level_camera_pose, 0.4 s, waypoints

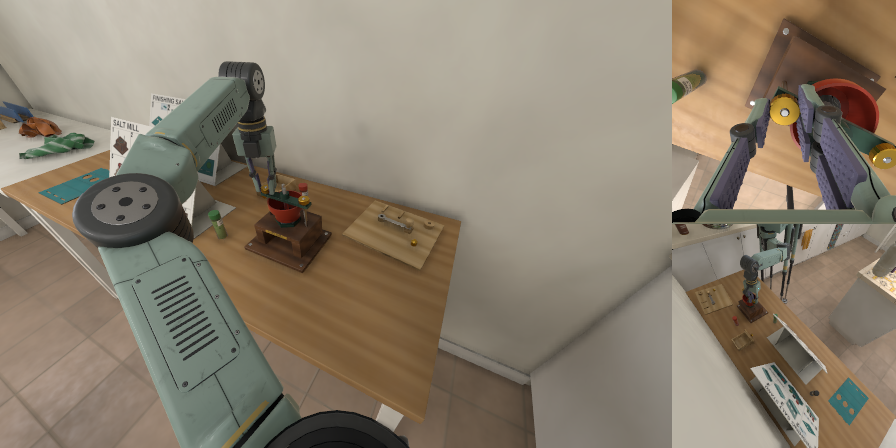R -190 354 584, 0 100 1, 100 0 1, 25. Base. Camera 533, 0 64 76, 100 0 0
R453589396500600501600500501025 B500500500

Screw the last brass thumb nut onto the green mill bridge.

R453588396501600501600499501042
